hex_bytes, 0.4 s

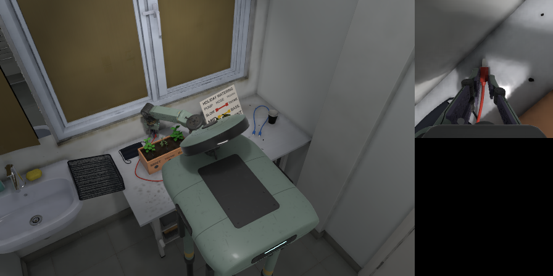R -330 1369 1443, 4 98 21, 98 1 -20, 15. Base. Camera 1404, 0 70 72, 100 0 0

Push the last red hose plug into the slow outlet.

83A7FA6BE800800800FF9800800800
